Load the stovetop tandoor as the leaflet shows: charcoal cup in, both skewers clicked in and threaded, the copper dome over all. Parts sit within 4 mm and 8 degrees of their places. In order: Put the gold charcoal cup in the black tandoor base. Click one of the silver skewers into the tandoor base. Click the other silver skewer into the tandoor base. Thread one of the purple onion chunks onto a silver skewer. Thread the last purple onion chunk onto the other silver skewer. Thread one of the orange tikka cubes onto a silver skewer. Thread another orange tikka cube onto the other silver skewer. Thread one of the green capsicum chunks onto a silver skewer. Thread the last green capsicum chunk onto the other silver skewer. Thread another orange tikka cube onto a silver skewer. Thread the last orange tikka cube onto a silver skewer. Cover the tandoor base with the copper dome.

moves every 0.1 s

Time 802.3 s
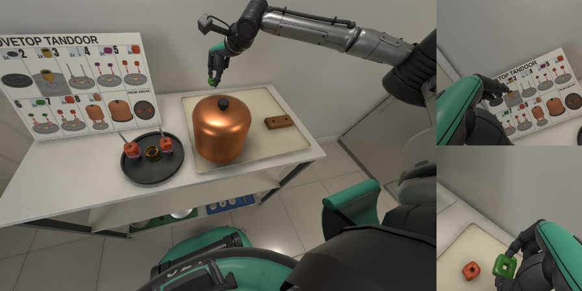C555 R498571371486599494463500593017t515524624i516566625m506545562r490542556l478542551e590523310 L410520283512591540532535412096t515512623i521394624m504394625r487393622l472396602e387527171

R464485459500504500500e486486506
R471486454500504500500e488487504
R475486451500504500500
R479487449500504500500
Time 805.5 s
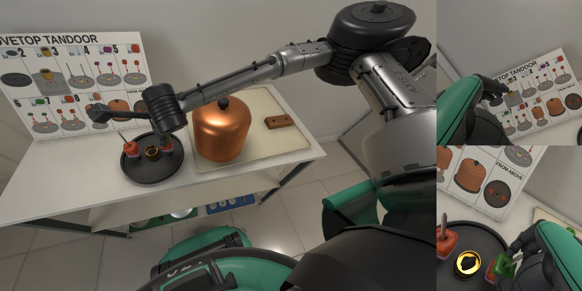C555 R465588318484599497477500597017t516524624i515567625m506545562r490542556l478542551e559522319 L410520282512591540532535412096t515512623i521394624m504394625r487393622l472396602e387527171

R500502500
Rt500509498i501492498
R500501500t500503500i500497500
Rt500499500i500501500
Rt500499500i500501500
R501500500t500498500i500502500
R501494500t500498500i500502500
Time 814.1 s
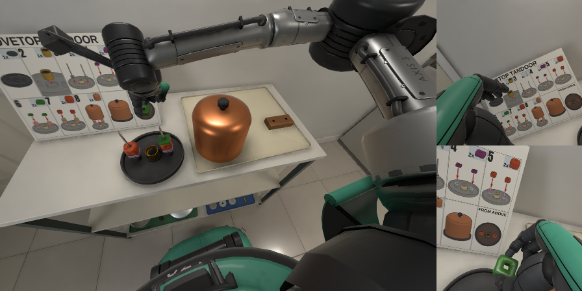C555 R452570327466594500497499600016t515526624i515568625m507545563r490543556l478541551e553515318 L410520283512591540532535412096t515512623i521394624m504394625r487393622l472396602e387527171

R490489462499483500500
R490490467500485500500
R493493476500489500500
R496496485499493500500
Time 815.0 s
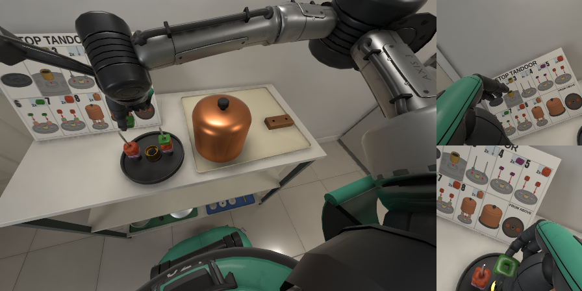C555 R449566313467594492477500597016t515526624i515568625m507545563r490543556l478541551e553514317 L410520283512591540532535412096t515512623i521394624m504394625r487393622l472396602e387527171

R494501499500499500500e494497499
R488503498
R483507497500499500500
R481510497500499500500
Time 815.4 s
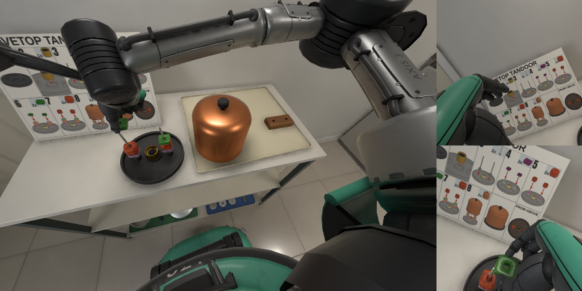C555 R443568312467594491475500597016t515526624i515568625m507545563r490543556l478541551e548514317 L410520283512591540532535412096t515512623i521394624m504394625r487393622l472396602e387527171

R486512498
R494513499500499501500
R499513499
R500514499
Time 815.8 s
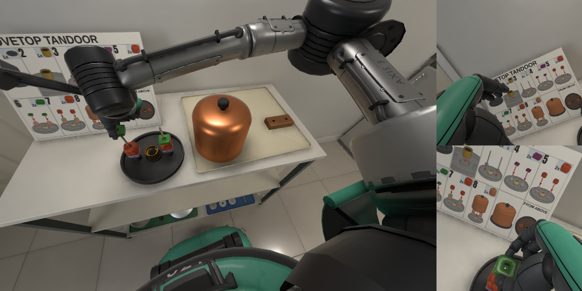C555 R440574312467594491474500597016t515526624i515568625m507545563r490543556l478541551e544517317 L410520283512591540532535412096t515512623i521394624m504394625r487393622l472396602e387527171

R500519500e495506500
R500524500e497508501
R500527500e496511501
R500526500
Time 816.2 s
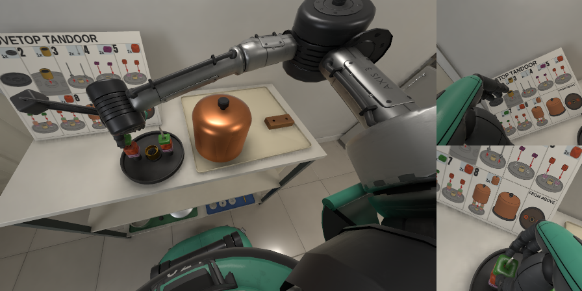C555 R440584312467594491474500597016t515526624i515568625m507545563r490543556l478541551e543521318 L410520282512591540532535412096t515512623i521394624m504394625r487393622l472396602e387527171

R500519501
R501513500
hold
R500502500
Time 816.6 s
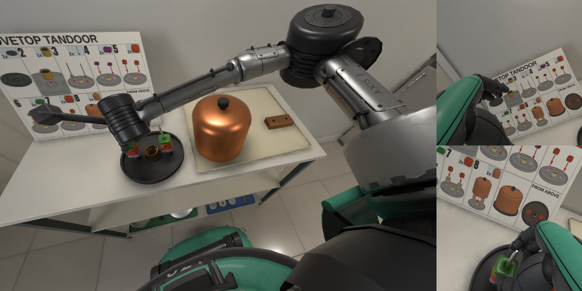C555 R440588312467594491474500597016t516525624i515568625m507545563r490543556l478541551e542524318 L410520283512591540532535412096t515512623i521394624m504394625r487393622l472396602e387527171

R500502500
hold
Rt501509498i501492498
R500501500t500503499i500497499
Rt500499500i500501500
R500500500t500499500i500501500
Rt500498500i500502500
R500495500t500498500i500502500
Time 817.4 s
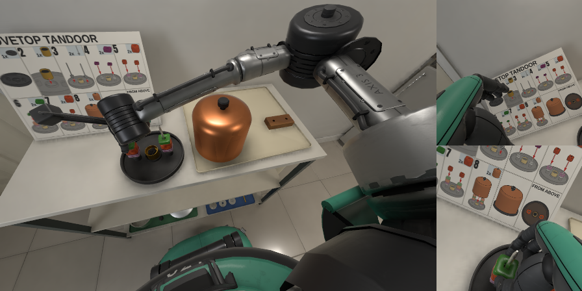C555 R440588312467594491474500597020t516523624i515570625m507545563r490543556l478541551e542524318 L410520282512591540532535412096t515512623i521394624m504394625r487393622l472396602e387527171

R500487500t500494500i500506500m500500502r500499501l500499501
R501474499t500492500i500508500m500499505r500499502l501498503
R501464499t500494500m500500506r500498506l501498505e504481498
R501454500m500500506r500499504e506476497
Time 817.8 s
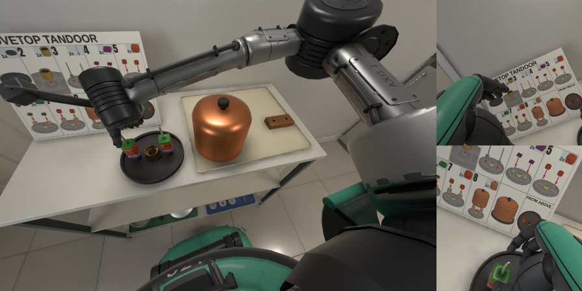C555 R440576312467594491474500597031t515516625i515578625m507544568r490541560l479539555e544519318 L410519282512591540532535412096t515512623i521394624m504394625r487393622l472396602e387527171

R503449501m500500506r500497504e508475496
R512450506501498498500m500499505r500498503l500500502
R523456511501496497500r500499503
R535470517501494497500r500500502l500500502
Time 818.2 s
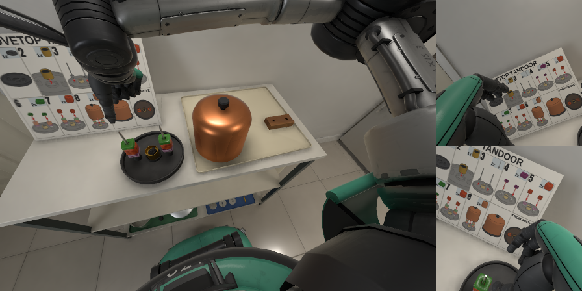C555 R447556315469595491471499596031t516515624i515578625m507544574r490539564l478539557e551510317 L410520283512591540532535412096t515512623i521394624m504394625r487393622l472396602e387527171

R544485522502492497500r500500502e551499498
R548494524502491497500r500500502l500500502e554504495
R548497524502492496500r500501501e553508492
R548498524502492496500r500501501e551510488
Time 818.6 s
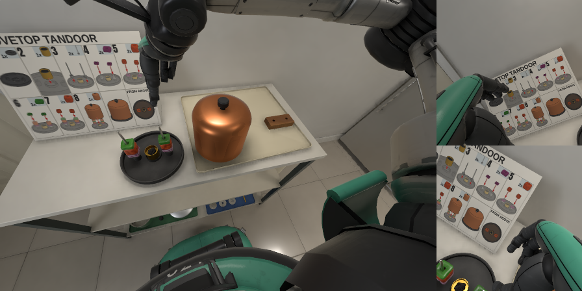C555 R468554326475596491459498591031t516515624i515578625m507543574r490540565l478539559e573511314 L410519282512591540532535412096t515512623i521394624m504394625r487393622l472396602e387527171

R548498524502492496500e549510485
R548498524502492496500e545510482
R548499524502491496500l501500500e541511480
R548499524502491496500e538511478
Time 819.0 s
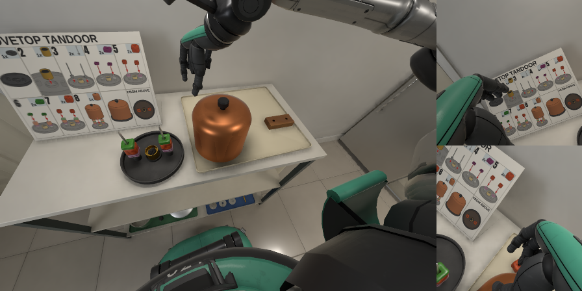C555 R489553336481598491448498585031t516515624i515578625m507543574r490540566l479539559e593516306 L410520282512591540532535412096t515512623i521394624m504394625r487393622l472396602e387527171

R548498524502492496500
R548497524502492496500
R548498524502492496500
R548499525502491496500
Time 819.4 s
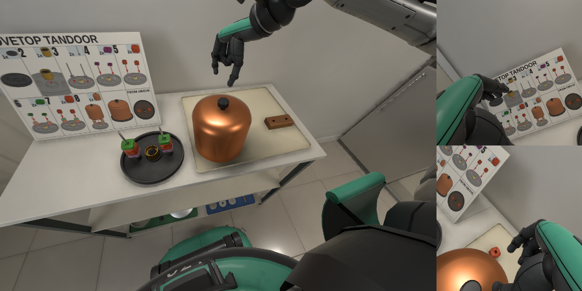C555 R510553347487599493438498578031t516515624i515578625m507543574r490540566l479539559e606521297 L410520283512591540532535412096t515512623i521394624m504394625r487393622l472396602e387527171

R548500524502491496500
R547505524502492496500
R546511523502492497500
R542522521502493497500
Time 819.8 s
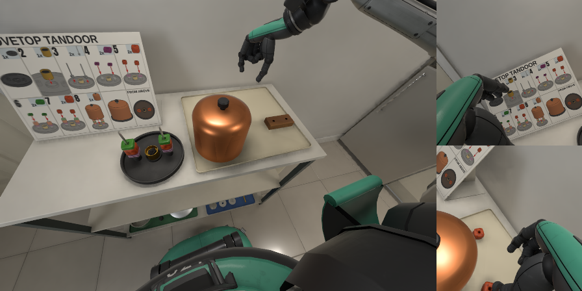C555 R530556357493600494429499570031t516515624i515578625m507543574r490540566l479539559e613525290 L410520283512591540532535412096t515512623i521394624m504394625r487393622l472396602e387527171

R536532519502494497500
R527542514502495497500
R519547510
R510547506501498499500
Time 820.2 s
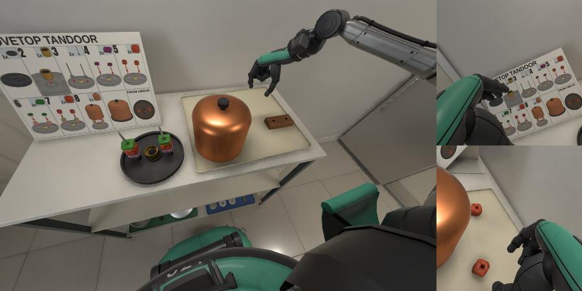C555 R541575363496600496425500566031t516515624i515578625m507543574r490540566l479539559e616529286 L410520283512591540532535412096t515512623i521394624m504394625r487393622l472396602e387527171

R504542502
R501531500
R500519500
R500508500
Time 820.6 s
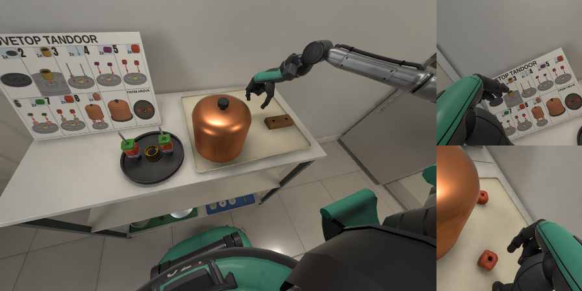C555 R542587363497600496424500565031t516515624i515578625m507543574r490540566l479539559e616531286 L410520283512591540532535412096t515512623i521394624m504394625r487393622l472396602e387527171

hold
hold
hold
R496504502
R492511503
